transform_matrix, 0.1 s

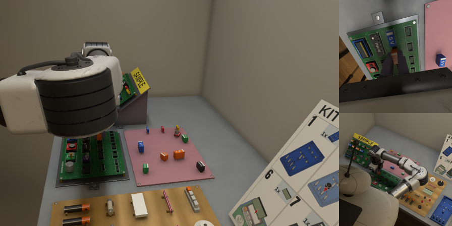R 640 164 893, 0 0 -100, 99 -17 0, 12. Camera 496 -552 1293, 41 81 -41, 91 -42 7
matrix: 0.169 0.986 -0.002 0.640 0.986 -0.169 0.004 0.164 0.004 -0.003 -1.000 0.893; gripper: 0.012

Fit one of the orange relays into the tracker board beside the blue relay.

matrix: 0.169 0.986 -0.002 0.640 0.986 -0.169 0.004 0.163 0.004 -0.002 -1.000 0.890; gripper: 0.000
